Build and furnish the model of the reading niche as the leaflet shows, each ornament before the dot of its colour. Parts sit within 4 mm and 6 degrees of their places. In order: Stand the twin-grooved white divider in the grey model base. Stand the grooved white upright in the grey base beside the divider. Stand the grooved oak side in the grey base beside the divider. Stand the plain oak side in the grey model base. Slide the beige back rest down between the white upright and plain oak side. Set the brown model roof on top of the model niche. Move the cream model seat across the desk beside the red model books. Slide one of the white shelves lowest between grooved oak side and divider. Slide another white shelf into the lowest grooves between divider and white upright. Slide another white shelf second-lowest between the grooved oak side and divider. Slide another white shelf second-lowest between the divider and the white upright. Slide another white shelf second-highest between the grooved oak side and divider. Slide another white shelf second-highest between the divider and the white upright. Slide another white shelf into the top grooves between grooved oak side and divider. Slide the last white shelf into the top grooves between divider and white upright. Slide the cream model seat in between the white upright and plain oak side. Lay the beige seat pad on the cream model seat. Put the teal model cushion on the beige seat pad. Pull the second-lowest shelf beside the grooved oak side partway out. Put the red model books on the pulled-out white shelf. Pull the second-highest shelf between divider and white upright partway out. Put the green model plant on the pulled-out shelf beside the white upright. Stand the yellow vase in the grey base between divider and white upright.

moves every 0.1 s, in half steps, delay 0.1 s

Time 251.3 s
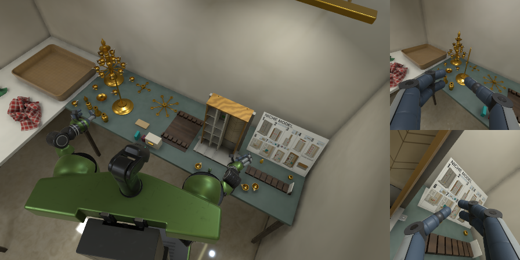C556 R597820415572514568555429457013t500484645i512514647m488514647e505819312 L366764448489534593599500512033t500526645i512475647m488475646e386816357

R609558427523504535500
R611560428524506534500
R609560427524506534500
R609560427524506534500
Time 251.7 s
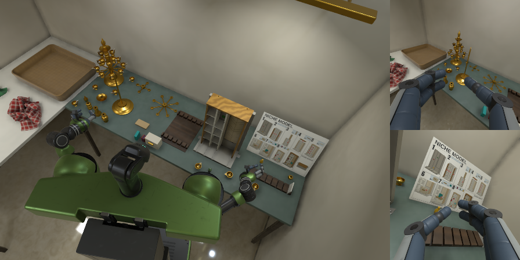C556 R615830403570519569567447447013t500484645i512514647m488514647e510820319 L366764448489534593599500512033t500526645i512475647m488475646e386816357

R610558425524504534500
R609558424524504534500
R606558420524504534500
R604556417524506534500
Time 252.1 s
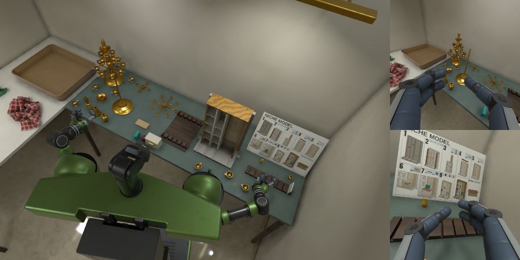C556 R633840391567523570574469440013t500484645i512514647m488514647e525819322 L366764448489534593599500512033t500526645i512475647m488475646e386816357

R604556414524506534500
R604554414524504534500
R602556415523504535500
R597552436520504532500
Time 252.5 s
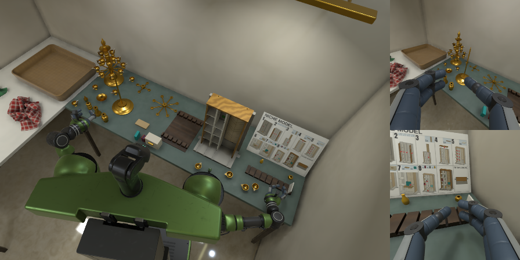C556 R650850378564526572576492436013t500484645i512514647m488514647e544814321 L366764448489534593599500512033t500526645i512475647m488475646e386816357

R586546469516504524500
R566536504509502515500
R545524526
R526514533
